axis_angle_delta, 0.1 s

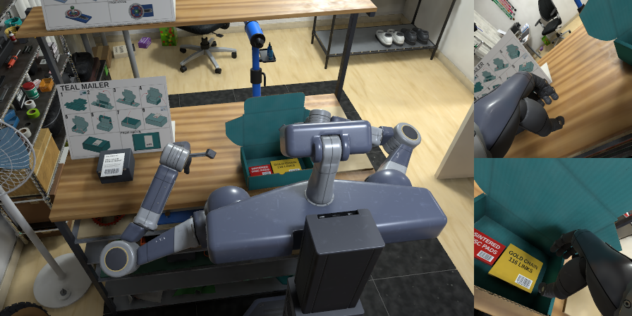R 460 -73 994, 0 1 -100, 100 3 0, 62, tips 15 8 124, 21 85 125, 4 85 125, -13 86 122, -27 88 109. L 397 329 1023, 17 0 -99, -99 0 -17, 32, tips 15 -23 125, 22 -70 126, 3 -70 125, -13 -71 121, -28 -72 109. Base. Camera -495 243 1926, 70 -7 -71, -12 -99 -2

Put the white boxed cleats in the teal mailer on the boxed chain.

right position: 0.2 -5.1 0.1; rotation: -0.84 0.53 -0.11 0.2; gripper: 6.3; thumb: 0.0 0.0 0.0; index: 0.0 0.0 0.0; middle: 0.0 0.0 0.0; ring: 0.0 0.0 0.0; little: 0.0 0.0 0.0
left position: 0.0 0.0 0.0; rotation: 0.80 -0.54 0.26 0.1; thumb: 0.0 0.1 0.0; index: 0.0 -0.1 0.0; middle: 0.0 0.0 0.0; ring: 0.0 0.0 0.0; little: 0.0 0.0 0.0
base: 0.0 0.0 0.0
